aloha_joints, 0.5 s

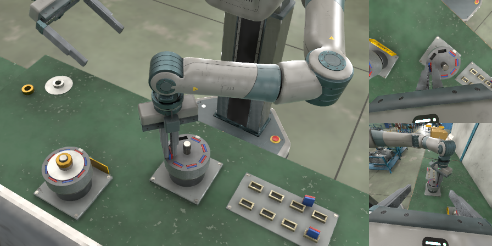R joints 67 34 -33 93 -70 87 -32, 627 -100 319, -4 86 -51, 100 1 -5, 128. L joints 87 26 -81 84 87 -97 -75, 684 135 120, 0 0 -100, -74 67 0, 9. Torso joints 691. Camera 1182 503 936, -55 -36 -75, -55 84 0
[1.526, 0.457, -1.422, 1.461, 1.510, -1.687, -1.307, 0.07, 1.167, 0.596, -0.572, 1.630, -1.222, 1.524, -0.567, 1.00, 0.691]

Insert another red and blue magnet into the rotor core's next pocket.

[1.516, 0.457, -1.426, 1.461, 1.504, -1.679, -1.308, 0.00, 1.167, 0.595, -0.572, 1.629, -1.221, 1.524, -0.567, 1.00, 0.691]
